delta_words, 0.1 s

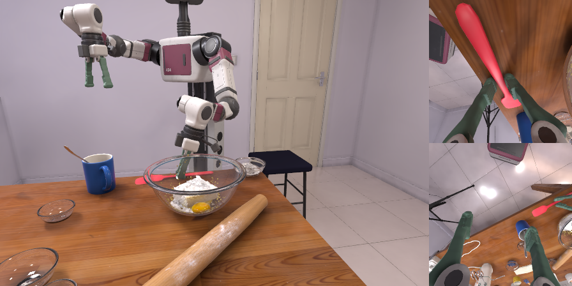R -394 40 860, 0 100 0, 82 0 -57, 100. L -110 312 736, -31 95 -5, 17 0 -99, 18. Camera 328, 0 28 96, 100 0 0

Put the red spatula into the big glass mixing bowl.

R right 0 L down 1 close 3
